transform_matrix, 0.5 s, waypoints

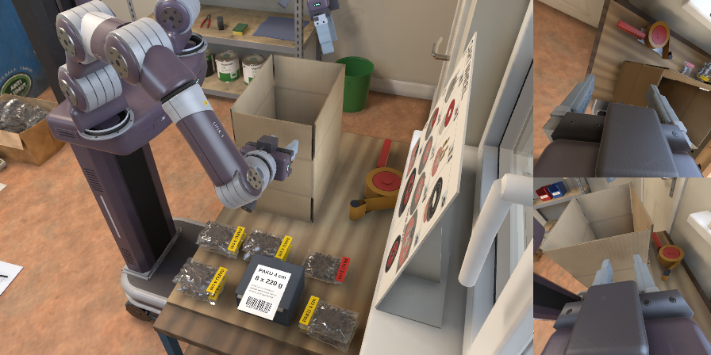R 479 -139 294, 1 94 -34, 100 -1 -1, 40. L 476 236 344, 32 -14 -94, 17 -97 20, 94. Base. Camera 743 -816 896, -30 66 -69, 93 36 -6
right matrix: 0.008 1.000 0.006 0.479 0.341 -0.008 0.940 -0.139 0.940 -0.006 -0.341 0.294; gripper: 0.040
left matrix: 0.934 0.167 0.317 0.476 0.219 -0.966 -0.138 0.236 0.283 0.198 -0.938 0.344; gripper: 0.094
base: 0.000 0.000 0.000

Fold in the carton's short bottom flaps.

right matrix: 0.007 1.000 0.006 0.478 0.342 -0.008 0.940 -0.138 0.940 -0.004 -0.342 0.295
left matrix: 0.941 0.002 0.338 0.478 0.211 -0.786 -0.581 0.158 0.265 0.618 -0.740 0.351
